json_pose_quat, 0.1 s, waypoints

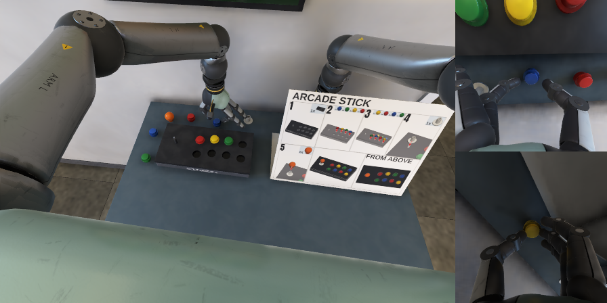R 657 -223 832, 1 1 -100, -90 43 -1, 19, tips 0 -16 144, 23 25 147, 0 20 149, -23 25 147. L 627 121 841, -1 1 -100, 10 99 1, 37, tips 0 28 145, 23 -102 130, 0 -26 146, -23 -103 129. Base. Head 8 60. Camera 123 9 1481, 49 7 -87, 14 -99 0
{"right": {"position": [0.657, -0.223, 0.832], "rotation": [0.006, -0.535, 0.845, 0.000], "gripper": 0.019, "thumb": [0.000, -0.016, 0.144], "index": [0.023, 0.025, 0.147], "middle": [0.000, 0.020, 0.149], "ring": [-0.023, 0.025, 0.147]}, "left": {"position": [0.627, 0.121, 0.841], "rotation": [0.003, -0.050, -0.999, -0.004], "gripper": 0.037, "thumb": [0.000, 0.028, 0.145], "index": [0.023, -0.102, 0.130], "middle": [0.000, -0.026, 0.146], "ring": [-0.023, -0.103, 0.129]}, "base": [0.000, 0.000, 0.000], "head": [0.139, 1.045]}

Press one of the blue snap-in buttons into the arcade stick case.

{"right": {"position": [0.658, -0.223, 0.833], "rotation": [0.008, -0.535, 0.845, 0.003], "gripper": 0.005, "thumb": [0.000, -0.011, 0.142], "middle": [0.000, 0.013, 0.147]}, "left": {"position": [0.628, 0.120, 0.831], "rotation": [0.003, -0.049, -0.999, -0.004], "index": [0.023, -0.101, 0.130]}, "base": [0.001, 0.000, 0.000], "head": [0.137, 1.042]}
